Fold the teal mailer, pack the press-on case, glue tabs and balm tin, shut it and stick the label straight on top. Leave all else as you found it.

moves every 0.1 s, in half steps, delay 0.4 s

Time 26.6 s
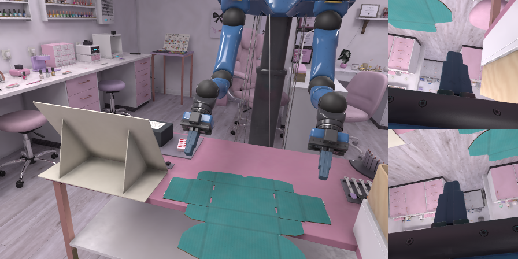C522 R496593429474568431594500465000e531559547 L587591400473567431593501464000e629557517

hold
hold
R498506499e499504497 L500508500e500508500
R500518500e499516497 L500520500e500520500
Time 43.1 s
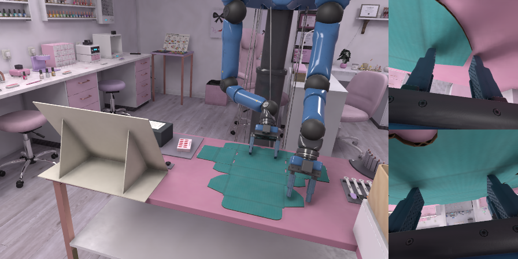C522 R575629501478566428596500471093e548580611 L586629429478585452595508470050e629559527

hold
hold
hold
L491504500
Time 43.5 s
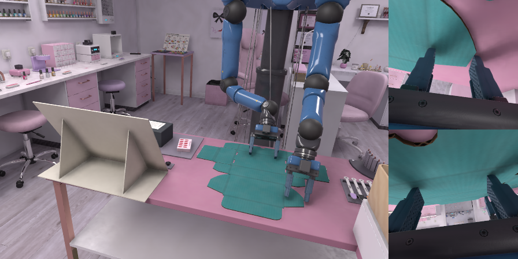C522 R575629501478566428596500471093e548580611 L585630429478585452595507470051e628558527

R493528501 L491496500
L493488501500502504500
L495482502499502506500
L494478504498500508500
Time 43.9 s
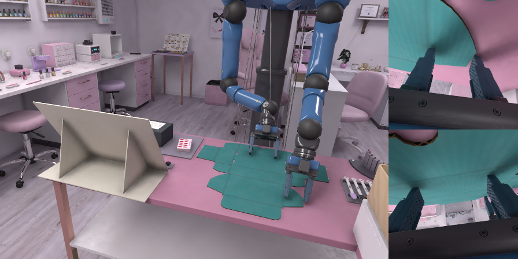C522 R575629501478566428596500471093e548580611 L585630429479585452595507470051e628558527

L494476504498500513500
L493476506499502517500
L491474505500502522500
L491476505504502533500
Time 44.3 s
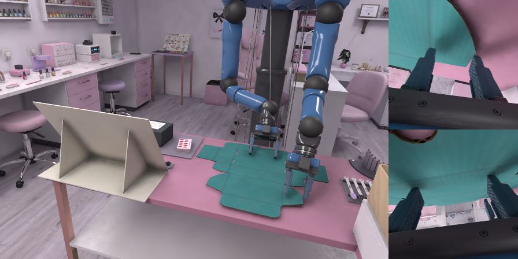C522 R575629500478566428596500471093e548580611 L584626429476584452595510469051e629560529

L490478506507504545500
L492486507508504557500
L494494508508502563481
L494504508506500563500
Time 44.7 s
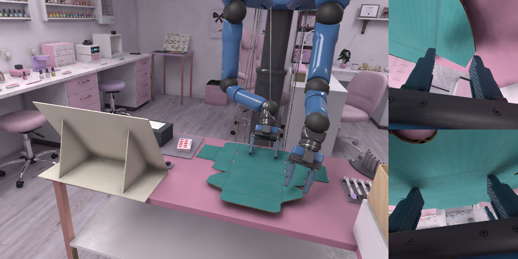C522 R575629500478566428596500471093e548580611 L584621430464579451592522469051e632563533

L490512511503498559480
L487510514495500553500
L483506516489502541500
L487502509491500524500
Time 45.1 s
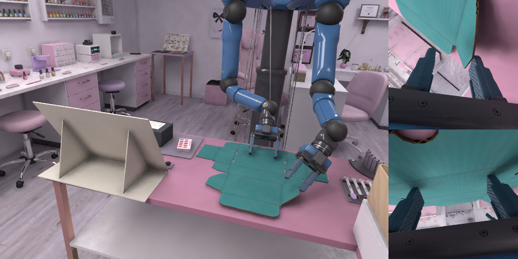C522 R575629500478566428596500471093e548580611 L583618432433560456574560469050e639565534

hold
hold
hold
L489468519482522505500
